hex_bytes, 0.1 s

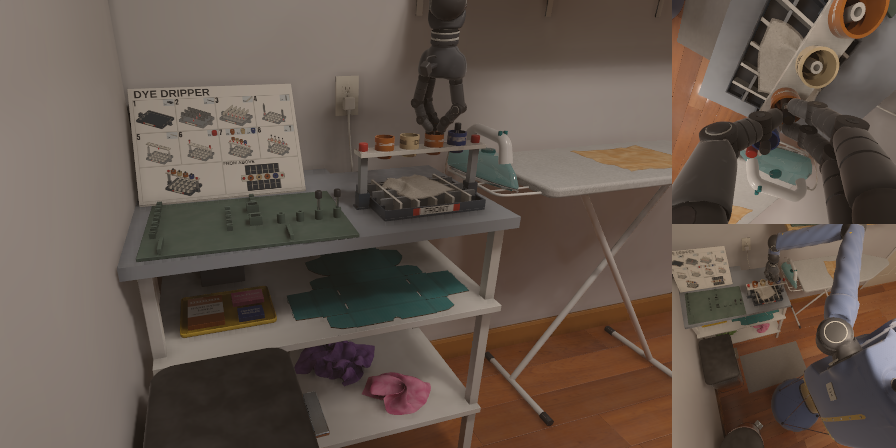R 241 204 1088, 3 99 16, -73 -8 68, 0, tips 0 -12 176, 15 14 178, -15 8 178. Base. Camera 402, 0 39 92, 100 0 0

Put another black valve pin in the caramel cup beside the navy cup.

800800800800800800FAF8007E5801800818802800814806800800800
